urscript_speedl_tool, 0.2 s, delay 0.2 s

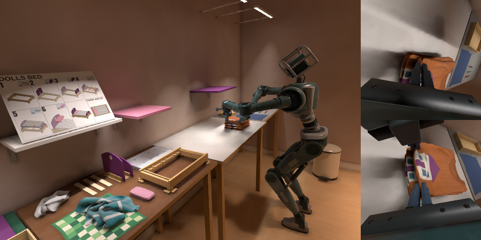R 500 490 1739, -22 67 71, 50 -54 67, 6. L 403 487 1819, 13 82 56, 51 -54 67, 4. Base. Camera 1362, -2 25 97, 100 7 0

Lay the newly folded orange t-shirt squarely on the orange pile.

speedl(in_tool([0.002, 0.000, 0.003, -0.01, 0.00, 0.00]), a=5) # right
rq_move(254) # right
speedl(in_tool([0.000, 0.000, 0.000, 0.00, 0.00, 0.00]), a=5) # left
rq_move(254) # left
set_base([0.000, 0.000, 0.00])
